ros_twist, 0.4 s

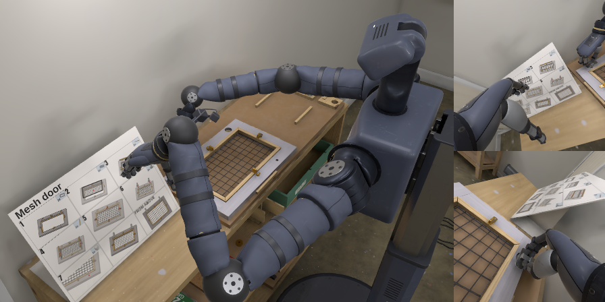R 631 93 925, 1 0 -100, 5 100 0, 9, tips 14 35 123, 23 59 125, 5 59 125, -10 42 56, -22 42 51. L 481 374 1168, 0 0 -100, -100 0 0, 96, tips 15 12 123, 21 -106 124, 4 -106 125, -13 -107 122, -28 -104 102. Base. Camera -81 951 1954, 39 -64 -66, -85 -52 0

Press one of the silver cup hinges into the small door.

right_twist: {linear: {x: 0.002, y: 0.001, z: 0.033}, angular: {x: 0.00, y: 0.00, z: 0.00}}
right_gripper: {position: 0.000}
right_thumb: {thumb_x: 0.000, thumb_y: 0.000, thumb_z: 0.000}
right_index: {index_x: 0.000, index_y: 0.000, index_z: 0.000}
right_middle: {middle_x: 0.000, middle_y: 0.000, middle_z: 0.000}
right_ring: {ring_x: 0.000, ring_y: 0.000, ring_z: 0.000}
right_little: {little_x: 0.000, little_y: 0.000, little_z: 0.000}
left_twist: {linear: {x: 0.000, y: 0.000, z: 0.000}, angular: {x: 0.00, y: 0.00, z: 0.00}}
left_gripper: {position: 0.096}
left_thumb: {thumb_x: 0.000, thumb_y: 0.000, thumb_z: 0.000}
left_index: {index_x: 0.000, index_y: 0.000, index_z: 0.000}
left_middle: {middle_x: 0.000, middle_y: 0.000, middle_z: 0.000}
left_ring: {ring_x: 0.000, ring_y: 0.000, ring_z: 0.000}
left_little: {little_x: 0.000, little_y: 0.000, little_z: 0.000}
cmd_vel: {linear: {x: 0.000, y: 0.000}, angular: {z: 0.000}}
